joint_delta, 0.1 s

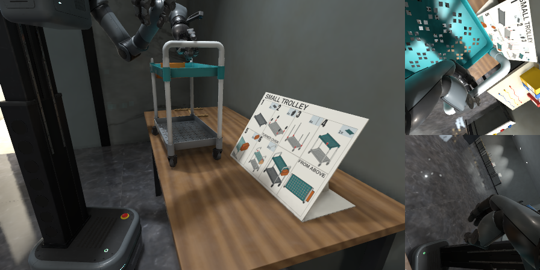R joints 113 54 -120 91 133 -108 167, 486 -261 493, -31 14 -94, -66 -74 11, 25, tips 17 26 123, 25 68 124, 6 68 124, -13 41 67. L joints 26 12 -32 107 45 -72 158, 576 -104 442, 33 -94 -5, 0 -5 100, 20, tips 16 -28 123, 25 -65 125, 6 -65 125, -14 -43 56. Torso joints 853. Base. Camera 643 -893 413, -4 94 -35, 100 5 0

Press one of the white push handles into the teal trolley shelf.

R500500500499500500500499t500501500i500499500m500500499r500500500 L500500500499500500500513t500506500i501493499m500493499r500501505 B500500500
